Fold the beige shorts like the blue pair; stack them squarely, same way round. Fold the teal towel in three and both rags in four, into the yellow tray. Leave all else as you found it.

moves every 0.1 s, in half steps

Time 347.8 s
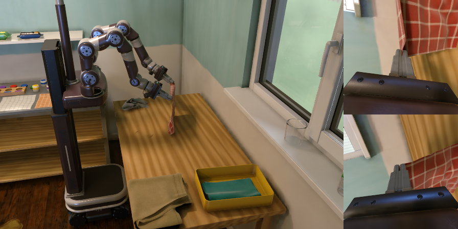C530 R505707656588547493453588504002e427615656 L507710720576547455460588524002e426625745

R529530498 L532530501
R530532498 L531532500
R531532500 L531532500
R529532500 L531532500
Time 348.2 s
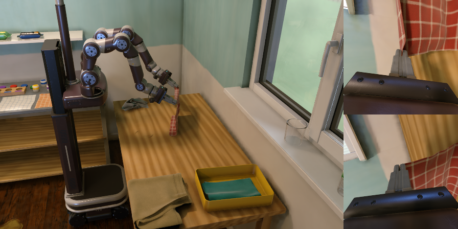C530 R512714656588547493453588504002e435623656 L515718720576547455460588524002e432633744

R529530500 L529530500
R530530498 L529530500
R530530498 L531530500
R531530500 L532530501
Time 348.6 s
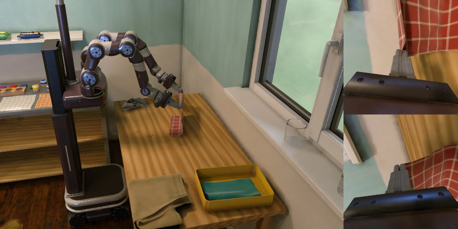C530 R519722655588547493453588504002e442630656 L522725719576547455460588524002e437642744

R531530500 L532532501
R531530500 L531532500
R530530498 L531530500
R530528498 L529528500
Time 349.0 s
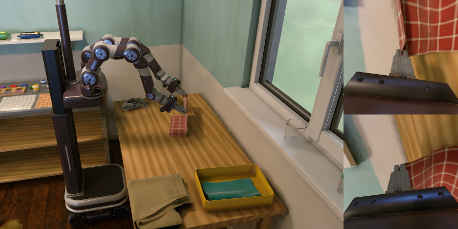C530 R527729655588547493453588504002e447638656 L530733719576547455460588524002e441652744

R527526499 L527526501
R523522500 L525522501
R516514499 L519516501
R510510499 L511510501
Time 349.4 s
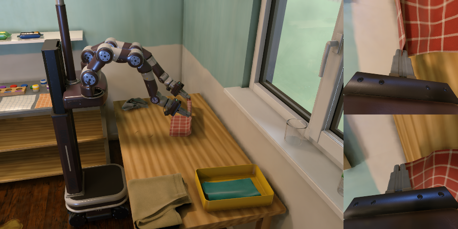C530 R532735655588547493453588504002e451644656 L536738719576547455460588524002e443661744

R504504499 L503504503
hold
R498496501
L498498501
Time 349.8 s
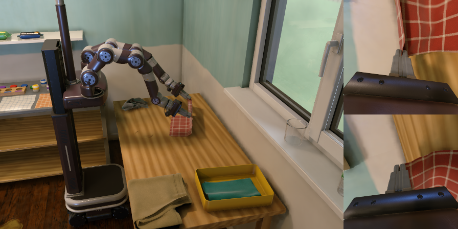C530 R533736654588547493453588504002e452645656 L536739719576547455460588524002e444662744

hold
hold
hold
hold
R494504502501500502500 L494502502501500502500
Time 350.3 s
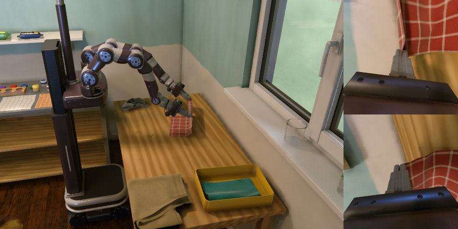C530 R533736654588547493453588504002e452645656 L536739719576547455460588524002e444662744

R490512501501500504500 L490510501503500503500
R486518502500500506500 L485520498504500505500
R482524503500500508500 L482526497504500507500
R478530502500500508500 L479530498505500509500
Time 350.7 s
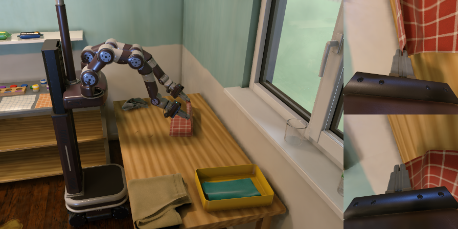C530 R531739655586550493450586504002e452646656 L534742719575550456457587525002e444663743

R473534501501500510500 L475532499505500509500
R470534502501498510500 L473530499505500509500
R468534503500498508500 L471530500507500509500
R467532501500500508500 L471528500507500509500
